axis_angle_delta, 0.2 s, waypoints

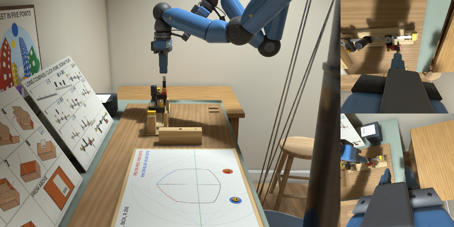R 459 -257 320, 59 0 -80, 0 -100 0, 40. L 561 -72 189, 0 0 -100, -25 -97 0, 0. Base. Camera 494 1310 475, 3 -95 -32, -100 -3 -1

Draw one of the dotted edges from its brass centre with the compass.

right position: -0.1 0.0 0.0
left position: 0.8 2.9 1.1; rotation: 0.00 0.00 1.00 6.2; gripper: 3.8
base: 0.0 0.0 0.0
